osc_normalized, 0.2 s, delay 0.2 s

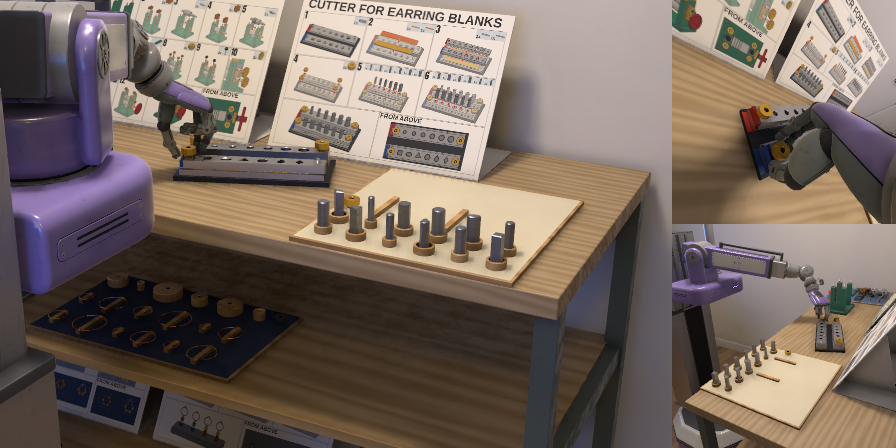R 624 181 54, 1 -2 -100, 88 -47 2, 30, tips 15 24 122, 24 69 123, 7 70 123, -8 30 74, -18 31 66. Base. Camera -864 -854 626, 83 42 -37, 45 -89 1

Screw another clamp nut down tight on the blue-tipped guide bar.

[0.003, -0.001, -0.005, -0.004, 0.003, 0.534, 0.35, 0.000, 0.000, 0.000, 0.000, 0.000, 0.000, 0.000, 0.000, 0.000, 0.001, 0.006, 0.012, -0.005, 0.007, 0.007, 0.000, 0.000, 0.000]
